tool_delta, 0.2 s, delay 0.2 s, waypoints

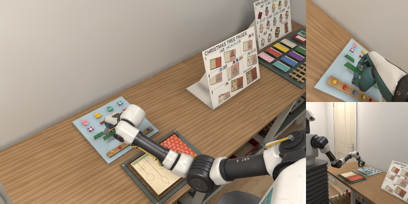R -83 952 743, 0 100 0, -67 0 74, 4, tips 18 33 106, 18 59 108, 7 45 63, -10 42 57, -22 42 51. Base. Camera 1008, 6 71 70, 100 -9 0

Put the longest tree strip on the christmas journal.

R471455488500500501496t500504497i501493496m500500500r499501499l500500499 B500500501
